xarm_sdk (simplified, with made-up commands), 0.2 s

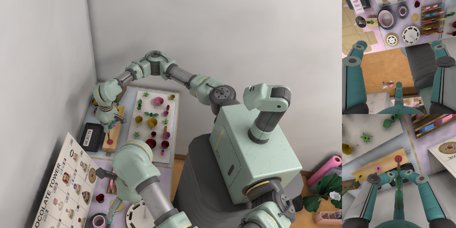R 478 -378 166, 0 0 -100, 96 28 0, 4, tips 0 -10 146, 9 5 147, -9 5 146. L 446 99 459, 0 0 -100, 0 -100 0, 142, tips 0 82 147, 71 -41 147, -71 -41 147. Base. Camera 506 425 1291, -23 -58 -78, -96 24 11
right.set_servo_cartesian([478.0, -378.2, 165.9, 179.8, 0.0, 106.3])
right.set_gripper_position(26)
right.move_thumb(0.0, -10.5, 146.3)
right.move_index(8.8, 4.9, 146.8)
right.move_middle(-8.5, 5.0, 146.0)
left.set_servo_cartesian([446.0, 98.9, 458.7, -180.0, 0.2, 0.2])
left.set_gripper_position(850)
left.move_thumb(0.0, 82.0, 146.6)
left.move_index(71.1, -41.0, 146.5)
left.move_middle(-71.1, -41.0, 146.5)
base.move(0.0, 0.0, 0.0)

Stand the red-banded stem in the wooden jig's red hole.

right.set_servo_cartesian([475.0, -376.4, 163.6, 179.8, 0.0, 106.2])
right.set_gripper_position(0)
right.move_thumb(0.0, -7.2, 145.5)
right.move_index(5.5, 3.0, 145.3)
right.move_middle(-4.4, 2.4, 144.2)
left.set_servo_cartesian([445.9, 98.6, 458.8, -179.9, 0.2, 0.2])
base.move(-0.1, -0.1, 0.0)
